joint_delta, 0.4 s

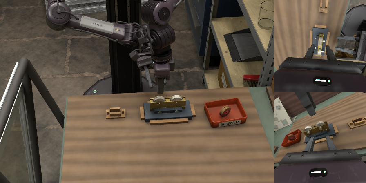R joints 56 -3 -108 85 42 -70 77, 494 206 86, 87 28 -40, 16 -94 -31, 40. L joints 113 28 -125 77 -72 25 57, 580 218 157, 0 0 -100, -98 -17 0, 40. Torso joints 730. Base. Camera 1589 257 1127, -71 -8 -70, -11 99 -1

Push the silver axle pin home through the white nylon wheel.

done
